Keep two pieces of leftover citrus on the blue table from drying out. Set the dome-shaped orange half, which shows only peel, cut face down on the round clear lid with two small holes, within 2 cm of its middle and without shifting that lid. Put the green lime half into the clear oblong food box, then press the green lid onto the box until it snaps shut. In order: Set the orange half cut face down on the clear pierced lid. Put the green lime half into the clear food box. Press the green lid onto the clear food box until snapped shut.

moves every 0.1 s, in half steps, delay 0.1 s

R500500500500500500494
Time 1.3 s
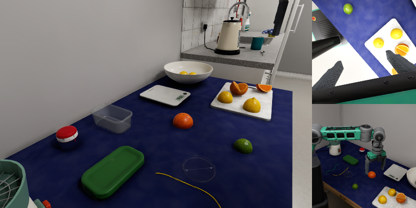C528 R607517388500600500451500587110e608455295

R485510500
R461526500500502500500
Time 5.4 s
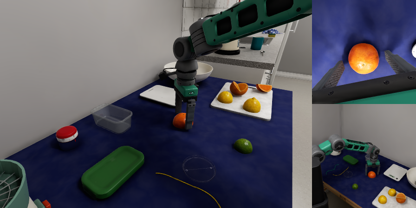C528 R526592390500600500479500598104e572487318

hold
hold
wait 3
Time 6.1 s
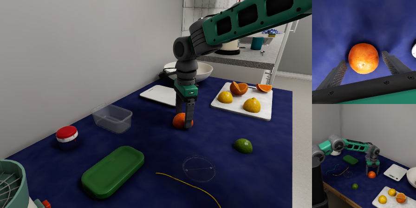C528 R526592390500600500479500598086e572487318

hold
hold
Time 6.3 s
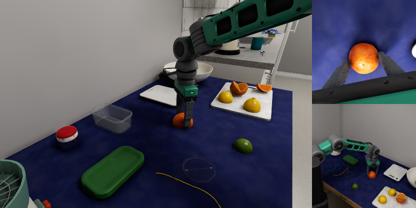C528 R526592390500600500479500598073e572487318

hold
R501496496
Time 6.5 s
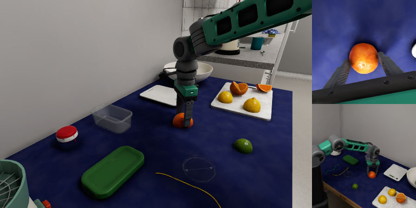C528 R526592390500600500479500598071e572487318

R503480479502500499496
R503460456
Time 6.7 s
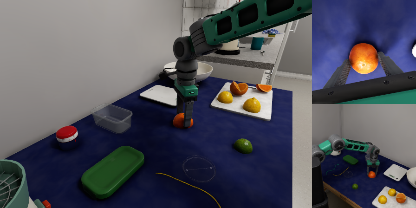C528 R526592389500600500479500598071e572486318

R503452425
R505458401
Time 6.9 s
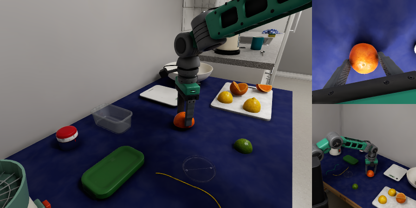C528 R526587384500600501479499598071e573481315

R506464391498500499500
R508468388
